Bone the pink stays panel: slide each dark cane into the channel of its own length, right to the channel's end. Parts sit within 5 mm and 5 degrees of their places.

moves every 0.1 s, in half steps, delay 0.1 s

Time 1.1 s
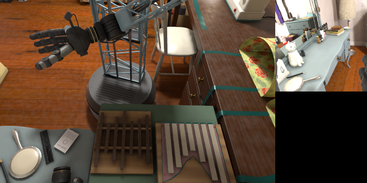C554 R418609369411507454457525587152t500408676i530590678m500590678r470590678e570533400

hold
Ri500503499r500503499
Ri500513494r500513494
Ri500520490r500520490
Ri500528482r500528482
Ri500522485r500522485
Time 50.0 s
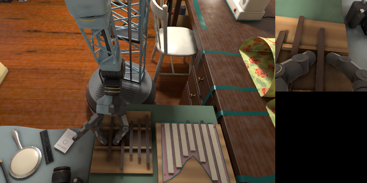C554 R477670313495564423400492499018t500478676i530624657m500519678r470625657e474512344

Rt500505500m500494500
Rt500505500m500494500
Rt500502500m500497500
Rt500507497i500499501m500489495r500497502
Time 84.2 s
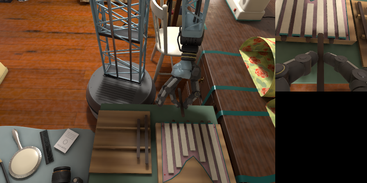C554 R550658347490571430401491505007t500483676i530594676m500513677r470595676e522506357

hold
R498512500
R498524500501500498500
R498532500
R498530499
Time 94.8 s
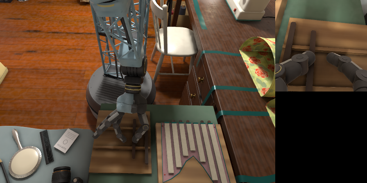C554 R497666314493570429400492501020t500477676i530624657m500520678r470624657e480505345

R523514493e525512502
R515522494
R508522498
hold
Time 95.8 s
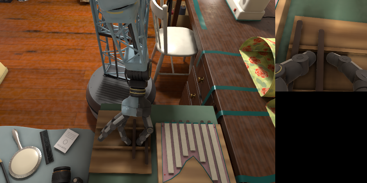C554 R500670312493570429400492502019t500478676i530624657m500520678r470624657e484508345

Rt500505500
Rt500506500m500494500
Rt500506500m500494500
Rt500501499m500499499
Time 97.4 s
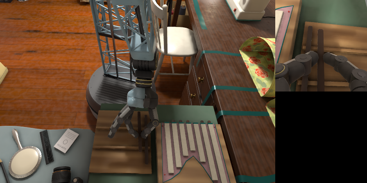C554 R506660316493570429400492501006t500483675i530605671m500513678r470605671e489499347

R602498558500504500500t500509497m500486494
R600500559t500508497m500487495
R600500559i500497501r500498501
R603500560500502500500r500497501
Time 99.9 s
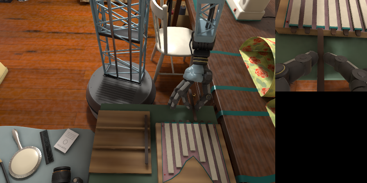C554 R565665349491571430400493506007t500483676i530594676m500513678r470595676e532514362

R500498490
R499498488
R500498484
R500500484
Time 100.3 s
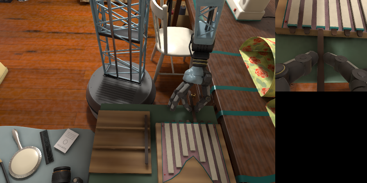C554 R565667348491571430400493506007t500483676i530594676m500513678r470595676e532514361

R498500476
R499500469
R498498466
R498498467
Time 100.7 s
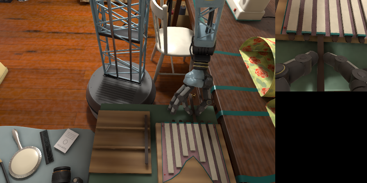C554 R565667343491571430400493506007t500483676i530594676m500513678r470595676e530514361

R499500478
hold
hold
hold
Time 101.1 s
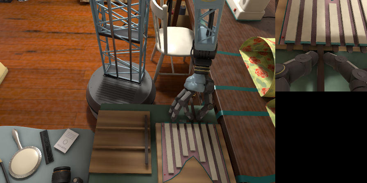C554 R565667338491571430400493506007t500483676i530594676m500513678r470595676e529513360

hold
Rt500506498m500490496
Rt500502499m500497499
Rt500499500m500501500
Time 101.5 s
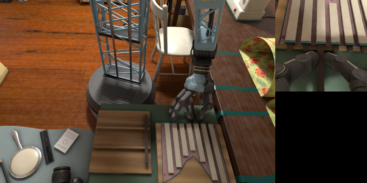C554 R565667338491571430400493505007t500483676i530594676m500513678r470595676e529513360

hold
Rt500499500
Rt500499500m500501500
Rt500497500m500503500
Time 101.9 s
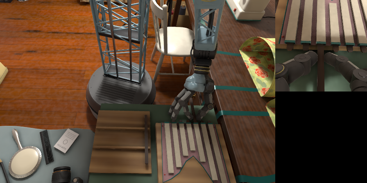C554 R565667338491571430400493505010t500481676i530594676m500515678r470595676e529514360

Rt500495500i500510495m500506500r500510495
Ri500517491r500519490
Rt500498500i500517491m500503500r500520488
R499498504i500516490r500516489
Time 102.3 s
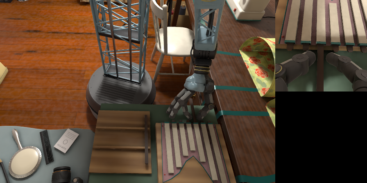C554 R565667338491571430400493505019t500478676i530602672m500519678r470603672e529513360

R500496516500500502500i500514490r500511491
R500494533499500504500i500511491r500510492
R503494555497498507500i500507494
R502498571496496509500
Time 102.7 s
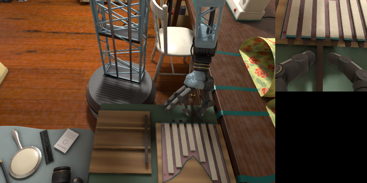C554 R565666343490570430401491505020t500477676i530621660m500520678r470622659e530513360

R501500590495496512500i500502498
R500502597493496512500
R497504593495496512500i500501499
R490508578496498509500
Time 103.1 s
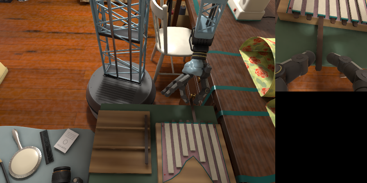C554 R565666360487567427401484502020t500477676i530624657m500520678r470624657e539517366

R477508553
R470510528498500500500
R477506507
hold
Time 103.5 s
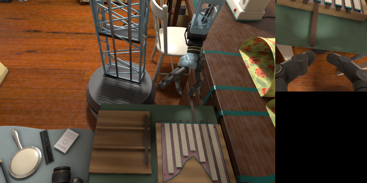C554 R561668370486565426402481502020t500477676i530624657m500520678r470624657e545521370

hold
hold
R503500493
R503502487
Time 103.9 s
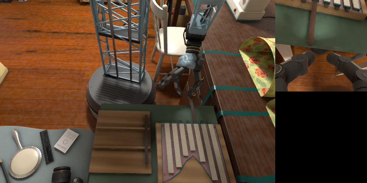C554 R560668370486565426402481502020t500477676i530624657m500520678r470624657e544522370

R503500477
R499498469
R498494455
R495494444
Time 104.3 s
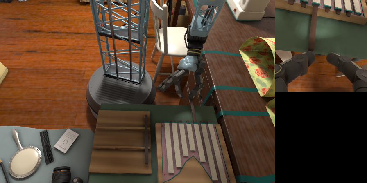C554 R561668365486565426402481502020t500477676i530624657m500520678r470624657e543521369

R496494431
R497496425
R499498426
R498498433
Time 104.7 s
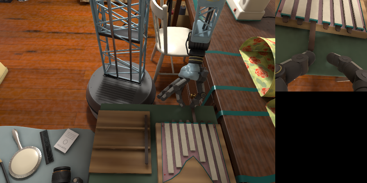C554 R560667351486565426402481502020t500477676i530624657m500520678r470624657e538517365

R499498443
R499498453
R500498465
R498498476
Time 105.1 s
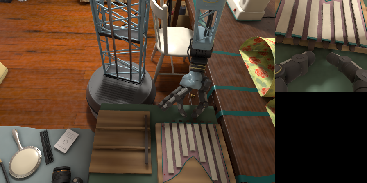C554 R560667341486566426402481502020t500477676i530624657m500520678r470624657e534515363

R499498486
hold
R499500496500500500500
hold
hold
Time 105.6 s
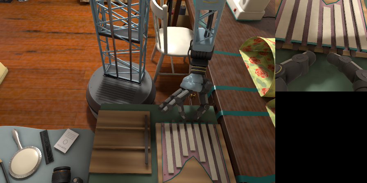C554 R560667338486566426402481502019t500478676i530624657m500520678r470624657e532515362

R499496513
R497492523
R489482523
R477468506502500500500
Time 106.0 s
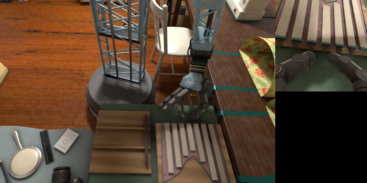C554 R560667340486566426402481501020t500477676i530624657m500520678r470624657e533515362

R454462486503500497500e465448482
R433466471505502495500e446448474
R416478456506502492500
R407488446508502492500
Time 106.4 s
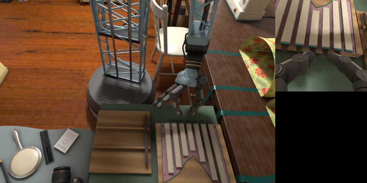C554 R553661339487567427402482501020t500477676i530624657m500520678r470624657e527506359

R402494441508500492500
R402496441508500492500
R402500441508500492500
R404500442508500492500
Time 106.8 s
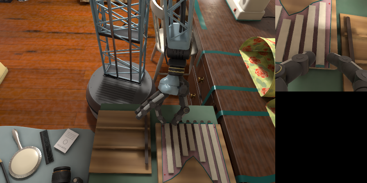C554 R533659327491572431401489501020t500477676i530624657m500520678r470624657e508500352

R410502447506500492500
R421504453507500494500
R438508463
R455508474503500497500
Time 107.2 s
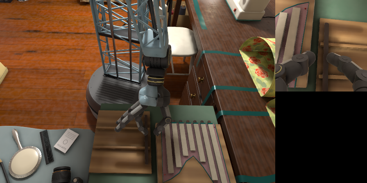C554 R517659318494575434400493501020t500477676i530624657m500520678r470624657e489496347

R475508489
hold
hold
hold
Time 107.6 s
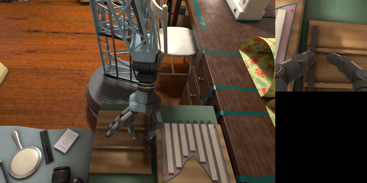C554 R509661314495577436400495501020t500477676i530624657m500520678r470624657e483496346

hold
R500512500
R502526500498502500500e512526497
R500532500e514532497
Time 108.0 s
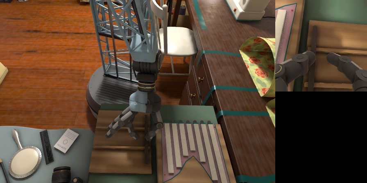C554 R509661314495577436400495501020t500477676i530624657m500520678r470624657e483496346

R498528500
hold
hold
R490502500
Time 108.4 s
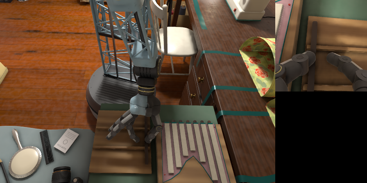C554 R509666313495576435400495502019t500478676i530624657m500520678r470624657e485502345

R484502502
R484502502
hold
R506498499
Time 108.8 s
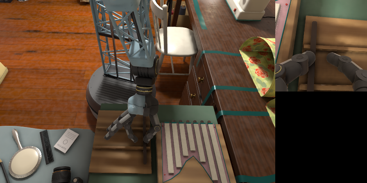C554 R507666314495576435400495502020t500477676i530624657m500520678r470624657e483501345

R516494496
R523502493
R522514491
R515522494
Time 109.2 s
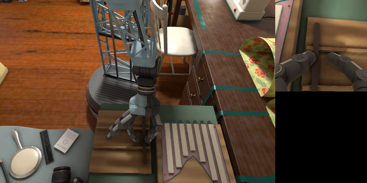C554 R509666313495576435400495502020t500477676i530624657m500520678r470624657e485501346

R508522498
hold
R500504500
hold
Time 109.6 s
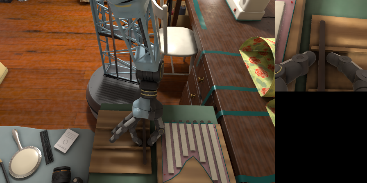C554 R511670312495576435400495502019t500478676i530624657m500520678r470624657e486505345

hold
Rt500501500m500498500
Rt500505500m500495500
Rm500495500
Rm500494500
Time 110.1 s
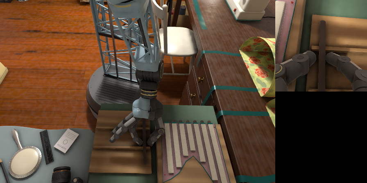C554 R511670312495576435400495502015t500479676i530624657m500518678r470624657e486505345

Rt500505500m500494500
Rt500505500m500494500
Rt500503499m500494498
Rt500510496i500495504m500484492r500496504
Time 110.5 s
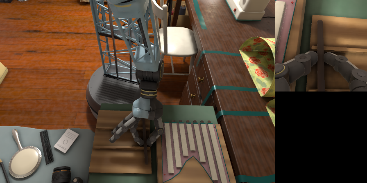C554 R511670312495576435400495502009t500482676i530624657m500514679r470624657e486505345

Rt500516492i500493506m500474486r500493506
Rt500519491i500492506m500473485r500493506
R498500500t500519491i500492506m500472485r500492506
R498488500i500492506m500472486r500492506
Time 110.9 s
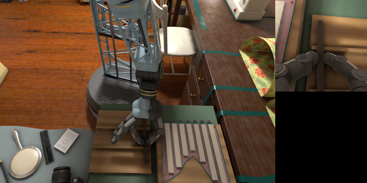C554 R511670312495576435400495502005t500483675i530617663m500512678r470618663e486505345

R500474500t500516493i500492505m500475488r500492506
R502454501t500511496i500492505m500484493r500492505
R503442505t500508497i500492505m500487495r500492505
R511432522i500492505r500494504
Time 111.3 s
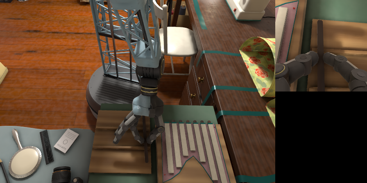C554 R511664312495576435400495502006t500483675i530608669m500513678r470608670e486501346

R522432542500502500500t500509497i500492504m500485494r500493504e520434516
R538446565i500492504r500495503e537452516
R546466584500504500500t500511496i500493504m500482492r500498501e551476515
R549486593t500514494i500495503m500479490r500498501
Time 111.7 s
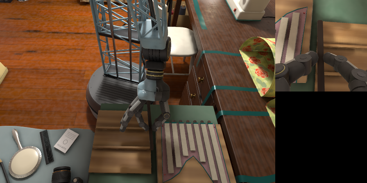C554 R517652322494576436400495503007t500483676i530599674m500513678r470601674e489489348

R551496595500504500500t500515494m500477489
R551502595500504502500t500517493m500474487
R550502591t500519492m500472485
R546502584t500518492r500499500
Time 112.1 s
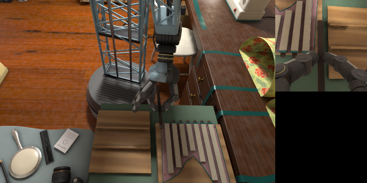C554 R527651340492576436400494505006t500484675i530595676m500513678r470600674e500490351

R539500571500502500500t500513495i500499500m500478490r500498501
R529500555t500508497i500498501m500486494r500498501
R521500538i500499500r500497501
R511500520r500498500
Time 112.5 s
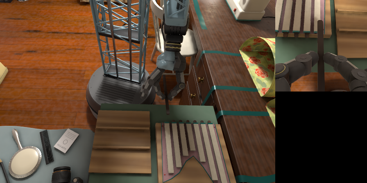C554 R534651354491576436400494507006t500483676i530594677m500513678r470598675e510494353

Rm500486494r500499500
Ri500501500r500498501
hold
hold
R500516500
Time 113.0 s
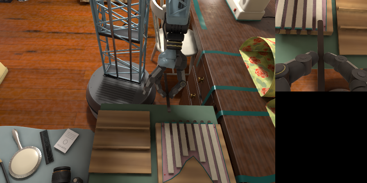C554 R535651355491576436400494506006t500483676i530595676m500513678r470595676e512495354

R500532500
R500542500
R498542500500500498500e510536498
R498542500e508540498
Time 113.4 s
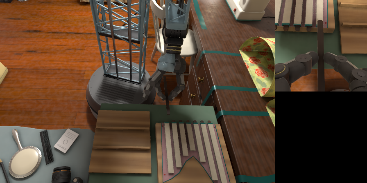C554 R535657355491576436400494506006t500483676i530594677m500513678r470594677e513500353

R499542502e508536498
R500540500e503536497
R500538498
R499524494
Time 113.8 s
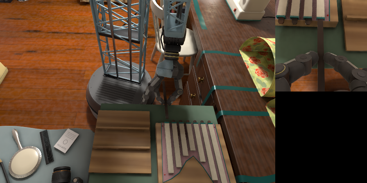C554 R535665355492576436400495506006t500483676i530594677m500513678r470594677e514508353

R500510490
R501498485t500509496m500484493
R499498486502500500500t500508497m500486494
R498500484
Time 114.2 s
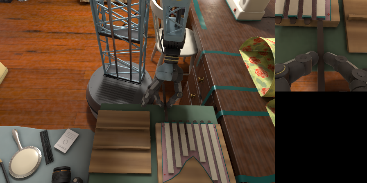C554 R535667353492576436400495507006t500483676i530594677m500513678r470594677e514511353

R500500482
R500500475
R501498469
R498498466
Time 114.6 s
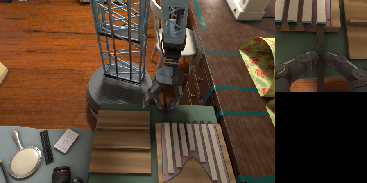C554 R535667350492577436400495506007t500483676i530594677m500513678r470594677e512510352

R498498467
R499500480
hold
hold
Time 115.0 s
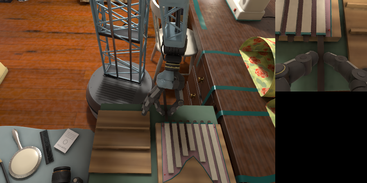C554 R535667343492577437400495507007t500483676i530594677m500513678r470594677e510508351

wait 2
Rt500506498m500489496
Rt500502499m500496499
Rt500499500m500501500
hold
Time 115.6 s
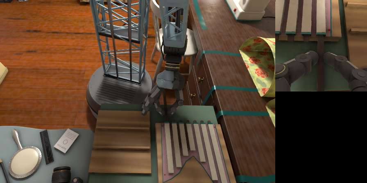C554 R535667343492577436400495507007t500483676i530594677m500513679r470594677e510508351

Rt500499500
Rt500499500m500501500
Rt500497500m500503500
Rt500494499i500510495m500507499r500510495
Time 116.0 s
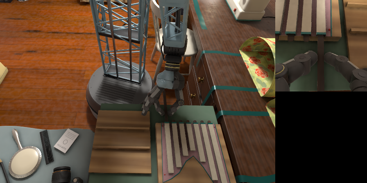C554 R535667344492577436400495507011t500481676i530594677m500515679r470594677e510508351

Rt500495499i500517491m500505499r500517491
Rt500498500i500517490r500517490
R499498502i500516489m500501500r500516489
R500496518498500500500i500514489r500514490
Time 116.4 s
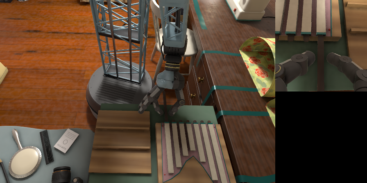C554 R535667344492577436400495507021t500477676i530610668m500521678r470610668e510508351

R501494539495498503500i500512491r500512491
R501496566492496508500i500508494r500508494
R502500586489494513500
R502504604487494515500i500501499e590554540
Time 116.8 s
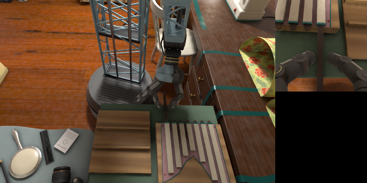C554 R535666353491574434400492505020t500477676i530624657m500521678r470624658e514510353

R502504613485494516500r500501498
R497506610487494513500r500502498
R490508595490496511500r500503497
R476510563
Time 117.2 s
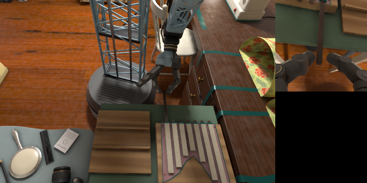C554 R535667371488568428401484502020t500477676i530623659m500521678r470621660e531521361

R469510534
R476508512
hold
hold
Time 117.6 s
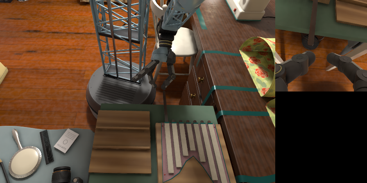C554 R530669380487566426402481501020t500477676i530623659m500521678r470622659e535529364

hold
R502500491i500503497
R502500483
R502498473
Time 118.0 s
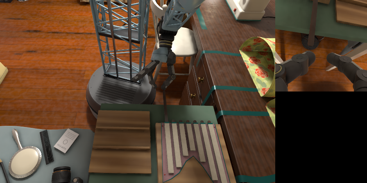C554 R531669379486566426402481501020t500477676i530623659m500521678r470622659e535529364

R498496467
R498494455
R497494443
R497494427
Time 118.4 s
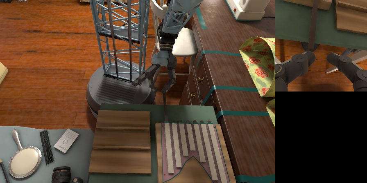C554 R530668372486566426402481501020t500477676i530623659m500521678r470622659e532525362

R497496418e475462481
R498496412
R500496414500500500500
R498496420
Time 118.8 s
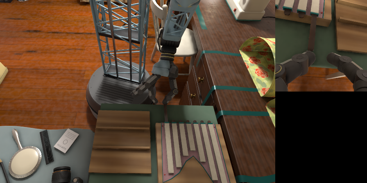C554 R530668358486566426402481501020t500477676i530623659m500521678r470622659e527519358

R496498431
R499498443
R499498453
R498498466
